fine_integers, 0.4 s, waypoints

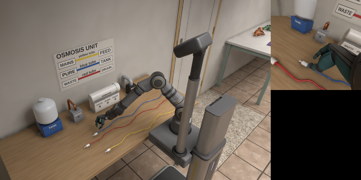R 439 402 59, -3 43 -90, 100 6 0, 8, tips 13 24 103, 14 53 104, 6 36 61. Base. Camera -494 916 1074, 61 -56 -56, -66 -75 2
43913,40205,5908,-19047,-20268,-4367,809,1337,2396,10324,1422,5295,10356,555,3635,6143,0,0,0

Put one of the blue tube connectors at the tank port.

43912,41155,4943,-19049,-20264,-4368,865,1307,2589,10351,1335,5160,10435,556,3689,6124,15,22,1
